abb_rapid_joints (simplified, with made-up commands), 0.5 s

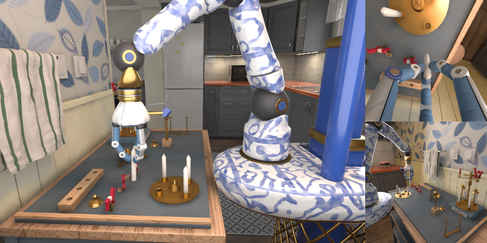R joints -22 18 -5 111 2 50 -57, 458 131 961, 2 1 -100, 29 96 1, 7, tips 0 -10 146, 12 7 146, -9 5 146. Torso joints 517. Camera 321 668 1191, 1 -97 -25, -100 -1 -1
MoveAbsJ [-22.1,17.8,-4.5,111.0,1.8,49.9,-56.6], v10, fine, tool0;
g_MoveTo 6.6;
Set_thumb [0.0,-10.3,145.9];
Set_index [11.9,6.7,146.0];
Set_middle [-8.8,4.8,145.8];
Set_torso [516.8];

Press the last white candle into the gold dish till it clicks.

MoveAbsJ [-24.7,12.1,-5.1,125.3,1.3,42.2,-46.3], v150, fine, tool0;
g_MoveTo 0.0;
Set_thumb [0.0,1.3,139.7];
Set_index [-3.4,-1.9,136.5];
Set_middle [6.1,-3.3,136.0];
